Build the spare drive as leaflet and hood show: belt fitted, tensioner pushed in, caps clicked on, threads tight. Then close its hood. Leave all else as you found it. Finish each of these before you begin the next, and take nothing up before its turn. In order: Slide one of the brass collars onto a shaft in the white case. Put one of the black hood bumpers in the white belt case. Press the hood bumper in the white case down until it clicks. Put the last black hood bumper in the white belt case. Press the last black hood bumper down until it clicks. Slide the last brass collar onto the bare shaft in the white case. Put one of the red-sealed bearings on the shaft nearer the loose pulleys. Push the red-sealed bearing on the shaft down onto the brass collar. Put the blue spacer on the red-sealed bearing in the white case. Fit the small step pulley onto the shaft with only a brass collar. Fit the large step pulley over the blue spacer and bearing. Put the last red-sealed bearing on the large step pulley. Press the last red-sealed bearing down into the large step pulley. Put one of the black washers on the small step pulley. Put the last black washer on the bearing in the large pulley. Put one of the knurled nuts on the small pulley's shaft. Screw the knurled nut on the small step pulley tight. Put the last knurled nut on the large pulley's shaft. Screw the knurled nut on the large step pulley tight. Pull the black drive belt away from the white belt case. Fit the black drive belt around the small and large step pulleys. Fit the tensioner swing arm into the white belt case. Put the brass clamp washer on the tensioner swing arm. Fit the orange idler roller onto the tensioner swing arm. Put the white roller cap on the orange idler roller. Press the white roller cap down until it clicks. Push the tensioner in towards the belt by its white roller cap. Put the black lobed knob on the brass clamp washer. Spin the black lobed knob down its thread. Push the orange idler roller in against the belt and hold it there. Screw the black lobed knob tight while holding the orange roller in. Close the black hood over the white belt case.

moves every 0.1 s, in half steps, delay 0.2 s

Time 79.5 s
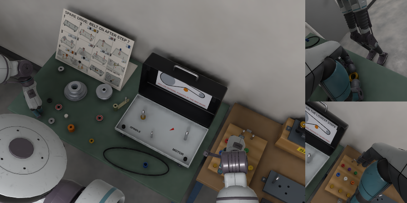C560 R592857386500600500547500588119t521486652i530630654m506630655e577823250 L371936474500600500447500585009t525463632i527422634m509446582e302808443

L539462495498502499500t500493498i501508498m500498498
L570460488
L595466485497502501500i501507497e535498530
L609472482496504500500t500496499i500504498e549502540
L617476484t500497499i500503498e557506545
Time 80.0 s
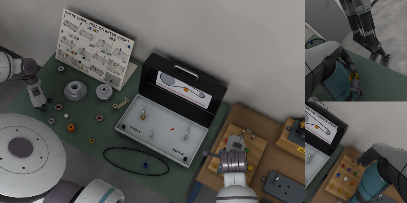C560 R592856386500600500547500588119t521486652i530630654m506630655e577823250 L380929473500600499448501586009t524463633i527422635m509444579e302807444

L615484478494502500500e560510544
L615484478i501504498e564510544
L616480481496502498500m500500501e567508543
L614484480e570510540
L615484478496500498500e573512539
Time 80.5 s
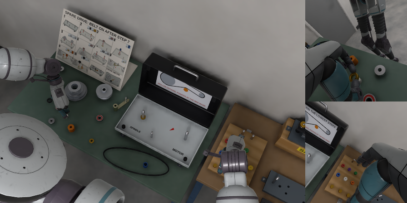C560 R592856386500600500547500588119t521486652i530630654m506630655e577822250 L410923468500600496450504587010t524463633i526422635m509444579e316808454

L616482481e574508535
L613484478e579510535
L613482478t501496499e579508533
L613482478498498499500t501495499i501505498m500500499e581506529
L613482478t501496499e584506526
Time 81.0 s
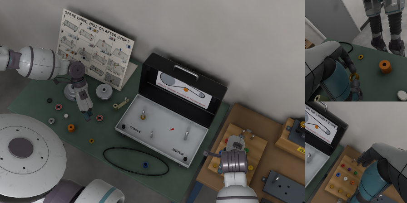C560 R592857386500600500547500588119t521486652i530630654m506630655e577822250 L436919463500600494451505587010t524463633i527422635m509444579e336811464

L615480478499496497500t500497499i500504498e585504524
L614482476499496497500e585504520
L614482476501494498500t500496499e586504518
L615478478501494498500i501505498e587500514
L612482475500494500500t501494498i501506497e590500511
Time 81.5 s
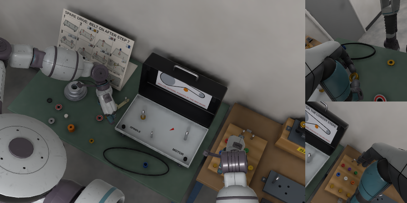C560 R592857386500600499547501588119t521486652i530630654m506630655e577822250 L465915456500600492449506586010t524463633i526422635m509444579e358812471

L612482475503494499500t501493498i501507497e590500507
L614478476503492499500e590496503
L614480476503492499500t501492497i502508496e591496501
L614482476503490499500e594496498
L614484476503490499500e594496493
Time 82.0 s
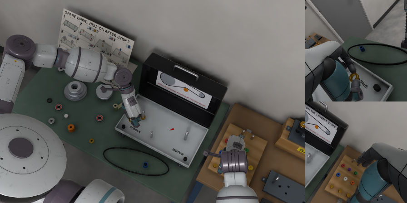C560 R592857386500600500547500588119t521486652i530630654m506630655e577822250 L496909450500600493443505582009t524463633i526422635m509444579e381811473

L614482476503490499500e595492490
L614484476504490500500e595492485
L614486476505490498500e596492481
L614484476505488498500e597490475
L614486476504488500500e597492469
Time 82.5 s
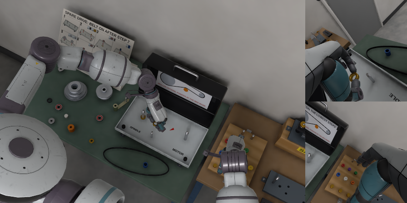C560 R592857386500600499547500588119t521486652i530630654m506630655e577822250 L525905443500600496437503577009t524462633i527422635m509444579e406810471

L614490476504488500500e599496465
L609496478504488500500e594498461
L595500481504490500500e583502463
L571502486503492499500e561502469
L535506493e530504484
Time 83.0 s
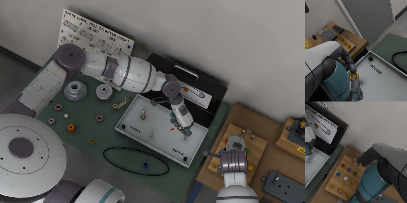C560 R592857386500600499547500588119t521486652i530630654m506630655e577822250 L551902438499600498430501571009t524462633i527422635m509444579e432809462

Le506500496
Lt501494498i501507497
L497500501501500498500t500497499i500505498
Lt500498500i500504499
L499512497i500504498
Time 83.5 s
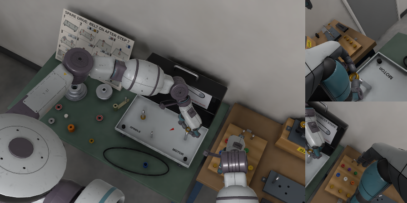C560 R592856386500600500547500588119t521486652i530630654m506630655e577823250 L561902436500600499427500569009t524463633i527422635m509444579e440809458

L497524497m500500501
L497532497
L498532499
L500528500
L500532500
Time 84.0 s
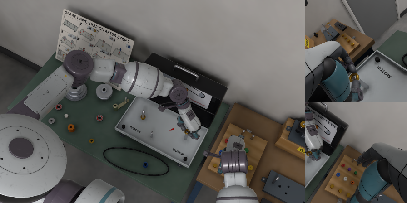C560 R592857386500600500547500588119t521486652i530630654m506630655e577823250 L560907435500600499427500569010t524464634i526422635m509444579e440812457

L500540500
L500552500t501496498e509528489
L498562499t501495498i501505498
L498564499502500501500t501494498i501506498m500500501
L498554499t500494498
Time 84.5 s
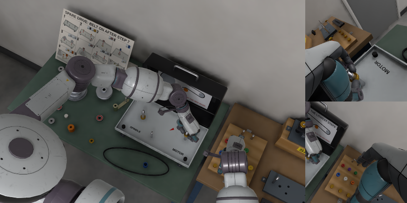C560 R592857386500600500547500588119t521486652i530630654m506630655e577823250 L561917436500600499427500569010t524464633i526422634m509444579e441819455

L493554497m500501502
L495530496t500498499i500503499m500499500
L495512496t500501500i500500499
Lm500499500
Lt500502500i500500499
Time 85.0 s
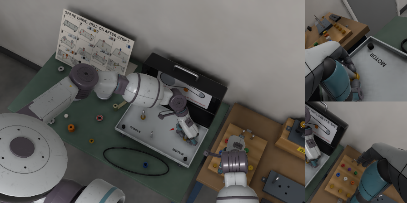C560 R593857387500600500547500588119t521486652i530630654m506630655e577823250 L561927436499600499427500569010t525463633i526422635m508443577e443827451

Li500499500
Lt500503500i500498500m501501501
Lt500506500i499493500m501501503
Lt500505500i499492500m501504507
Lt499503500i499495501m500502513
